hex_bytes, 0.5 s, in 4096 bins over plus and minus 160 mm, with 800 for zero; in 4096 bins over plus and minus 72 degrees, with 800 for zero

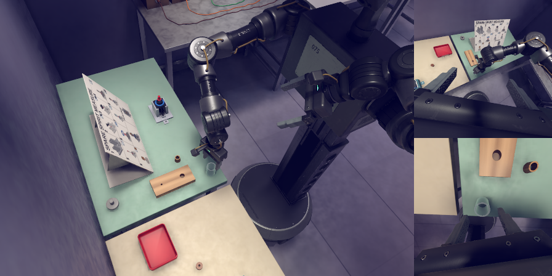R 82 1064 618, 0 100 0, -68 0 73, 63. L 242 584 519, -64 73 24, 18 -16 97, 110. Base. Camera 1162, 5 82 57, 100 -6 0

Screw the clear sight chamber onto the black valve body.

7FA7ECA588008008006D8800800800800800800000800800800
